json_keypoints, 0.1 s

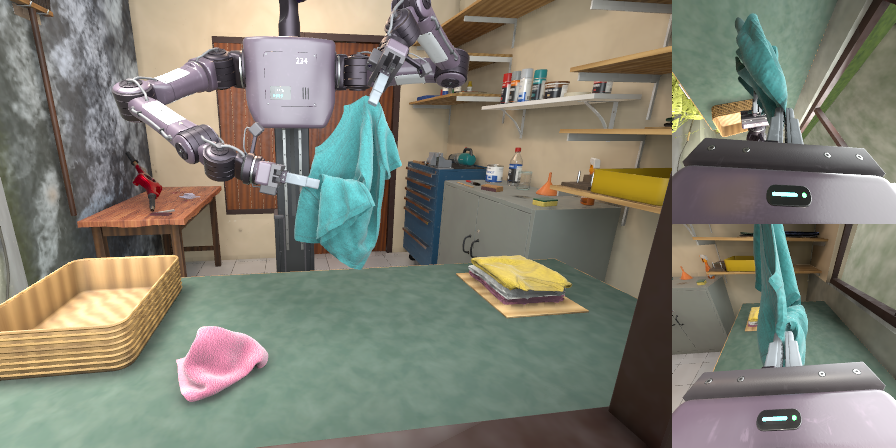R 537 40 337, 9 97 -22, 99 -7 9, 4. L 523 172 513, 43 -42 -80, 90 10 43, 3. Base. Camera 1298 -14 453, -95 13 -27, 13 99 0
{"right": {"points": [526.1, -76.3, 363.5, 525.4, 41.0, 335.5, 548.7, 39.3, 337.7]}, "left": {"points": [470.8, 222.6, 608.9, 532.9, 173.6, 517.9, 512.6, 171.3, 508.2]}, "base": [0.0, 0.0, 0.000]}

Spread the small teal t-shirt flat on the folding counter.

{"right": {"points": [528.2, -69.6, 349.6, 526.5, 48.7, 327.4, 546.7, 47.5, 328.7]}, "left": {"points": [470.6, 222.8, 610.5, 532.9, 173.5, 519.8, 510.7, 170.9, 509.3]}, "base": [0.0, -0.1, 0.000]}
